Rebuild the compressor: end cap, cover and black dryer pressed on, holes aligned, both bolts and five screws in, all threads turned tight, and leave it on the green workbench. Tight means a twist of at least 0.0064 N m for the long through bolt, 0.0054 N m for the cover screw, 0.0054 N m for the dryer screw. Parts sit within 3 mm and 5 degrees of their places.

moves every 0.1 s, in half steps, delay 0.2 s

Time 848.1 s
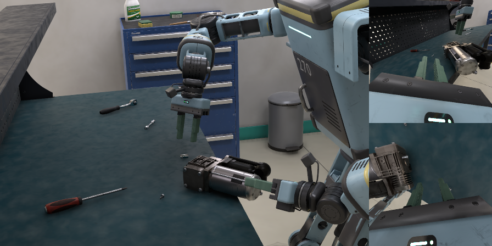C521 R495656623485597479410496544040e514588708 L532650536418500557554532578018e622595472

R483498513516422508500 L476480462526498483500
R482498515518416509500 L493494489
R482498515516414508500e494478490 L500500500503500499500
R482498515515414506500
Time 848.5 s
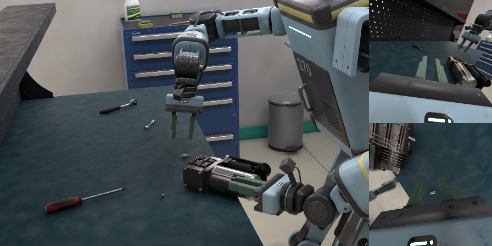C521 R491655625490598484402487487040e513585707 L525645525418501557557501582018e621591471

R482498515516414505500
R482498515516414505500
R482498515513412501500
R482498515512412500500
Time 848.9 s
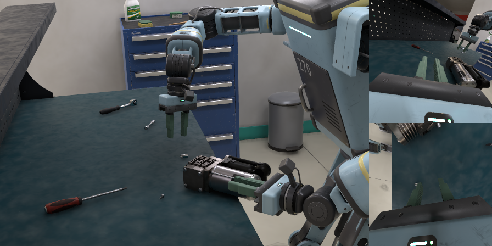C521 R487655629494599490431488428040e512582705 L525645525418500557557500582018e621591471

R482498515512412500500
R483498513512412500500
R481496512509414496500
R482496515509414496500
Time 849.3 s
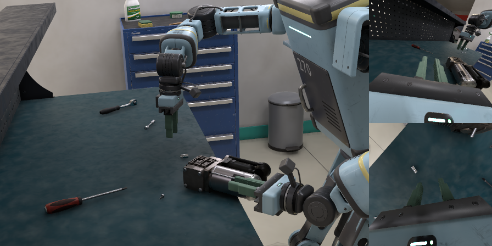C521 R484654632498600495483494402040e512581704 L525645525418500557557500582018e621591471

R482498515508412495500e496490488
R486500512508422495500
R491498507504456498500
R496498502
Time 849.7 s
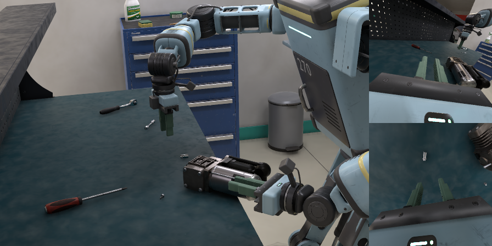C521 R479654635502600501553500415040e511579701 L525645525418500557557500582018e621591471

hold
hold
B501500502
B502502511
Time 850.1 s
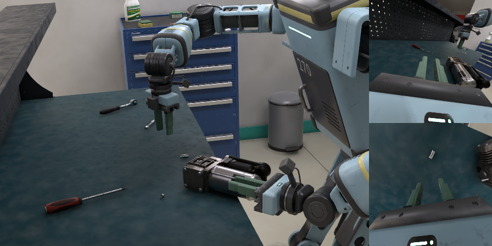C521 R478654636502600502563500422040e511579701 L525645525418500557557500582018e621591471

B504504527
B506507543
B508510556
B510511564
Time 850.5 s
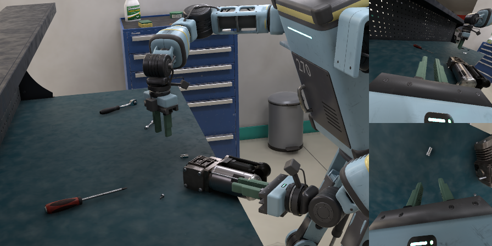C521 R477654627502600502567500426040e503579691 L529645519415500552552500585018e631591470

B510511567
B510511564
B509510557
B507507547
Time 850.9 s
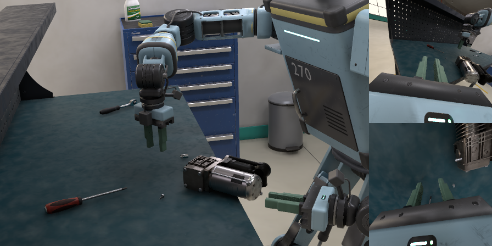C521 R474654599502600502579500439040e491579669 L544645501407500537537500593018e650591471

B504505533
R501500503500500500500 B502503516
hold
hold
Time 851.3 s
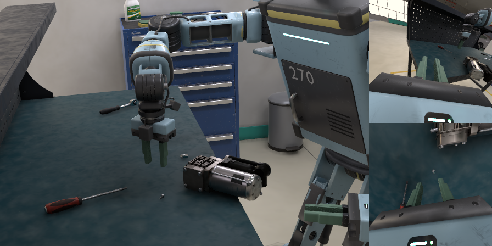C521 R476654574501600503587500451040e482579646 L560645488403500523523500597018e670591474

hold
hold
hold
R501534498
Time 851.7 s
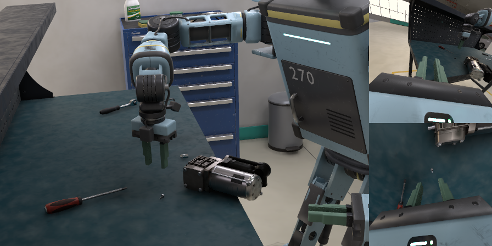C521 R476654574501600503587500451040e482579646 L560645488403500523523500597018e670591474

R501562498
R503548499
R500514500
hold
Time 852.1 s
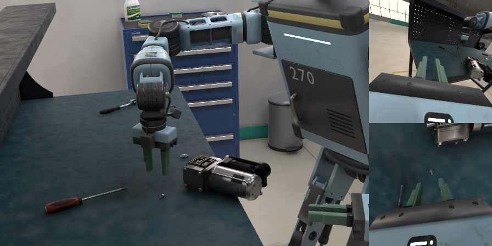C521 R477661574502600503587500451040e482583645 L560645488403500523523500597018e670591474

hold
hold
hold
R500534496500498500478
R502566489
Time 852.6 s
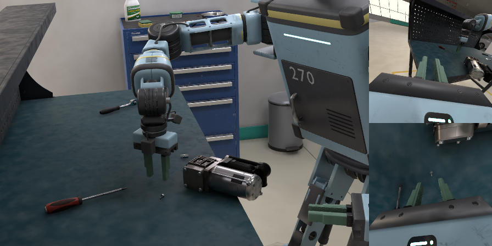C521 R477663573501600503587500451040e482584645 L560645488403500523523500597018e670591474

R502570492
R500552496
R500530500500500500500
hold
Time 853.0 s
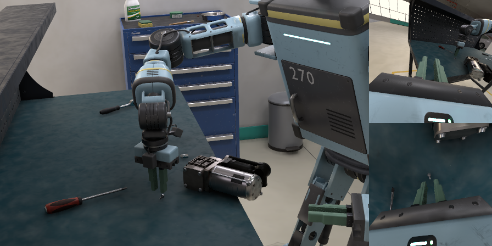C521 R477675572502600503588500452018e484592641 L560645488403500523523500597018e670591474

hold
hold
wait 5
R498502499
R500504500
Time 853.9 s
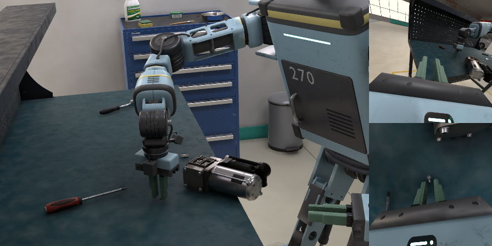C521 R477677572502600503588500452018e484592640 L560645488403500523523500597018e670591474

R500508500
R500510500
R500510500
R500508500
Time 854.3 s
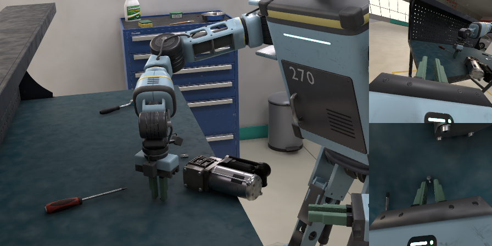C521 R477679572502600503588500452018e484593640 L560645488403500523523500597018e670591474

R500508500
R500500500
hold
hold
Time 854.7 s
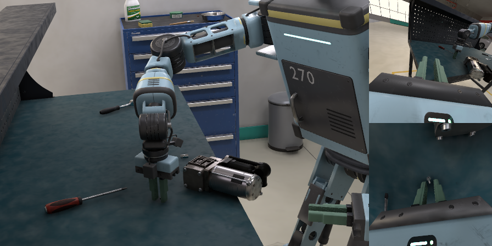C521 R477679572502600503588500452018e484594640 L560645488403500523523500597018e670591474

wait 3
R500498500
R500498500498502499500
hold
hold
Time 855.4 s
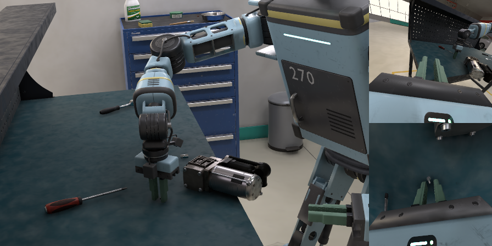C521 R477679572502600503588500452018e484593640 L560645488403500523523500597018e670591474

R500500500500500500482
hold
hold
hold
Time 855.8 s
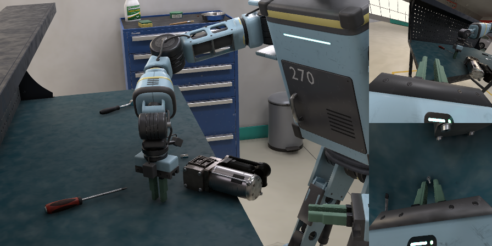C521 R477679572502600503587499451004e484593641 L560645488403500523523500597018e670591474

hold
hold
R505466496497502501500 L482494531534508490503
R513430489493510500500 L462486559568516480500
R536420475479530497500 L456480569579518477500
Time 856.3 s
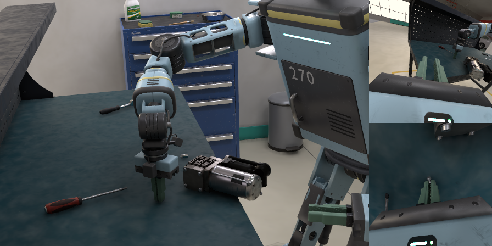C521 R477676572502600502587499451003e484592641 L559644491403501525525489596021e669592474

R563428461466548491500 L458482570580518475500
R574426451457558490500 L459480569579518477500
R575426449455560489500 L461480565576518478500
R574430451455558489500 L462482564573518479500
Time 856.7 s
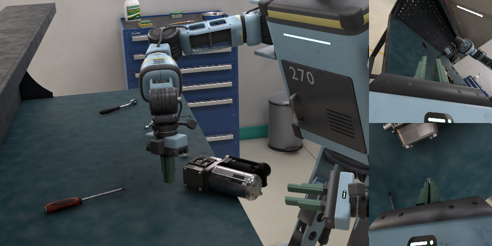C521 R488659564502598478567482428003e482587650 L550640506408500539529433568021e665599473

R568432452457558490500 L461482561572518478500
R565432453458558489500 L462480559571516479500
R564430455458556489500 L463480557569516478500
R566428456457558490500 L463480557571518479500
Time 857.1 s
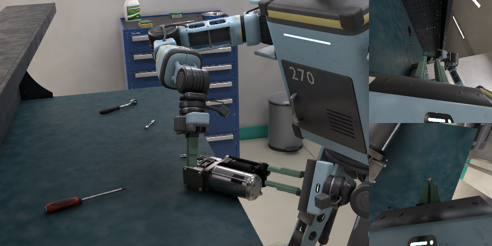C521 R502645554494588452534457416003e482587653 L542636518413493548522406526021e658606473

R567424454454562491500 L461480561575518480500
R559432460458554492500 L458480563579518477500
R531462479475530495500 L457476565580518475500
L463480555566516479500
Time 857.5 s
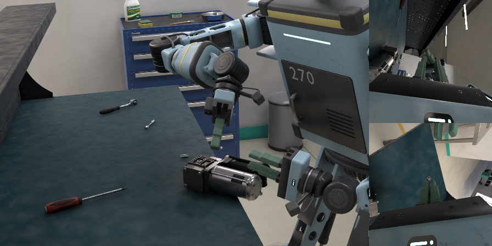C521 R517627544471568433492428431003e485596640 L533631534417478551501407462021e644618474

L480490530535508488500
hold
hold
hold
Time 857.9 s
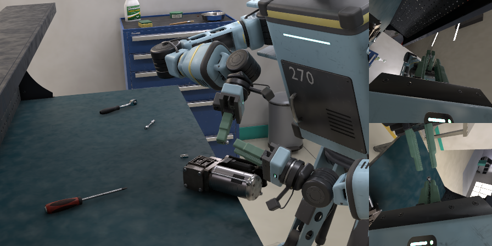C521 R518626543469566431489426434003e485597638 L528628541418471549489424436021e637624477

R500500500
hold
B497499493
B491498479
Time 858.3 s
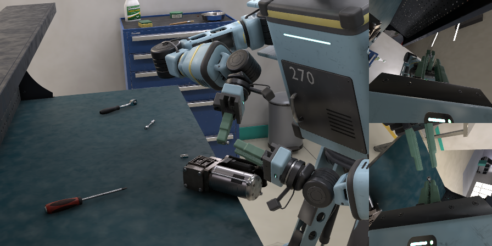C521 R518626543469566432489426434003e485597638 L528628541418471549489424436021e638623477

B484497463
B478496450
B473495440
B471495434
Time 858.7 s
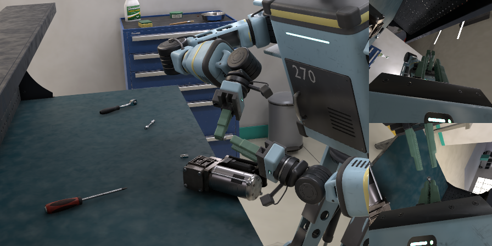C521 R517626557462566435482426435003e494597655 L527628553424471557482424438021e629623479

B471495433
B473496437
B477496446
B482497459
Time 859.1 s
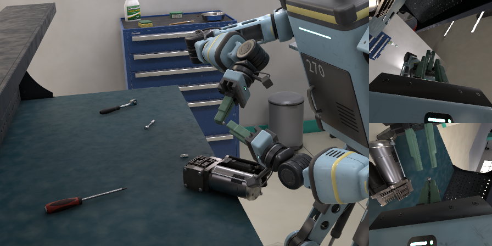C521 R518626581451566443471426440003e510597678 L527628576435471570472424442021e617623483

B489498475
B496499490
hold
hold
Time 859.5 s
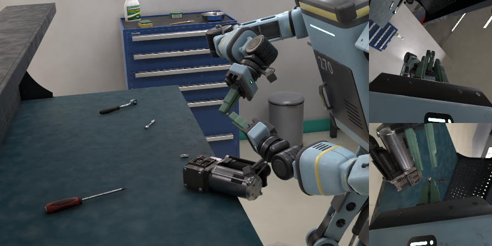C521 R522626595445566449465426443003e527597696 L530628589443471577466423446021e607623489

hold
hold
hold
hold
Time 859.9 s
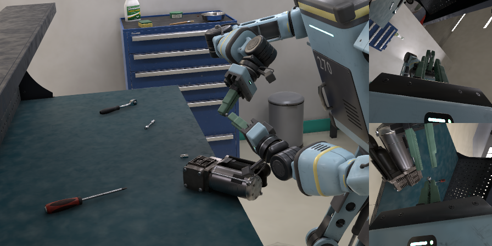C521 R521626595445566449465426443003e527597695 L530628589443471577466424445021e607623488

L497500501
L489498510501500503500
L481498517502502504500
L478500517
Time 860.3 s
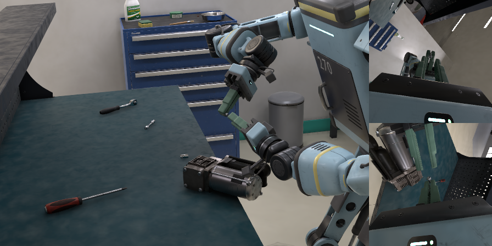C521 R521626595445566449465426443003e527597695 L529628589443471577466423445021e607623488

L480500514
L489500507
hold
hold
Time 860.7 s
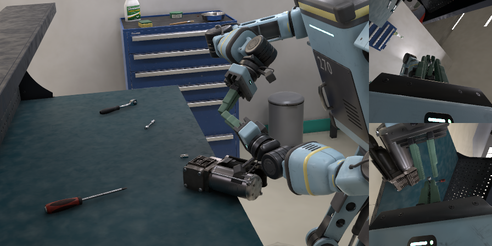C521 R521626595445566449465426443003e527597696 L525628593444469577466424445021e602626492

L501500498500500500479
hold
L500500500
hold
hold
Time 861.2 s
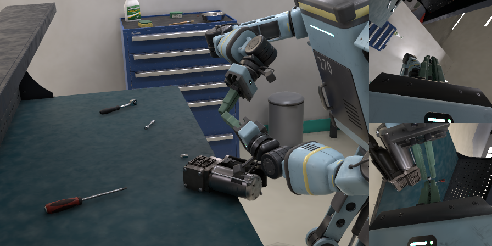C521 R521626595445566449465426443003e527597696 L525628593444469577466424445009e602626492

hold
R500500500500500500513
hold
hold
hold
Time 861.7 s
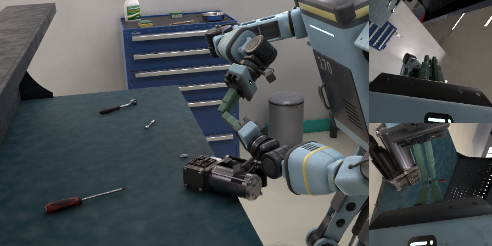C521 R521626595445566449465426443016e527597696 L525628593444469577466424445008e602626492

R504494505
R515484514
R518480520
R513486524502500497500
R508492519
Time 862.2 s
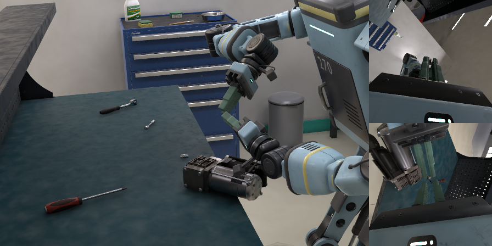C521 R523624597445566448465426443016e527595697 L525628593444469577466424445008e602626492

Le489488496
R502500501 L500500500e479478492
Le479476492
R500500500500500500484 Le479476492
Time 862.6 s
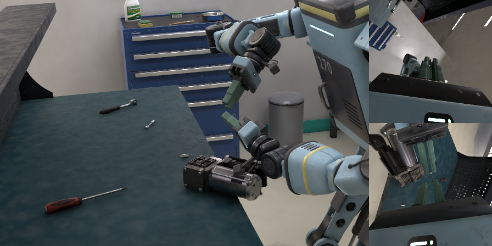C521 R525622600446567449464427442016e527594699 L525628593444469577466424445008e600623491

R490514508503498495500 L505484487
R478536522509498489500 L512460468
R465562531513498482500 L509430461
R454584533516496477500 L500402469
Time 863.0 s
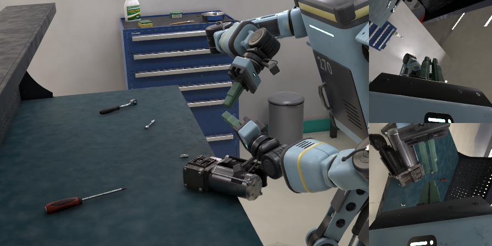C521 R523625601448569450462429441000e528595702 L526626590444469577466424445008e599617487

R445594537517496475500 L495420481496500495500
R444594539519496476500 L498464492490500489500
R452590534518496478500 L506526501485500482500
R461586526514496480500 L517584510480498472500e516508500
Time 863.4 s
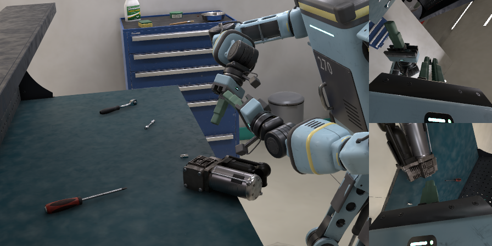C521 R513643609462583458453444432000e531598709 L526609585443473578464423447008e603608481

R473580519511498486500 L529614517477502468500e519520504
R487568511505498491500 L542618523477508465500e519526507
R498566503 L555616526479512464500e518524506
R501560498 L567606528483516466500e511518504
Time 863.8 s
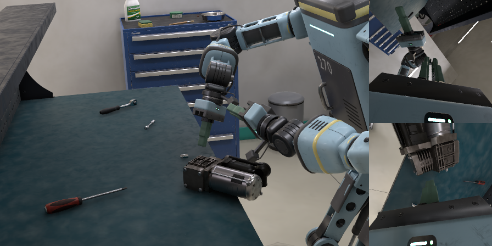C521 R506659614474590465448456427000e532601709 L529624587440494580451424457008e606610481

R503544499 L577598532487520467500e512520507
L586588535492524467500e525534513
R498500499 L592574537497528466500e540546519
R500500500 L600558539505530468500
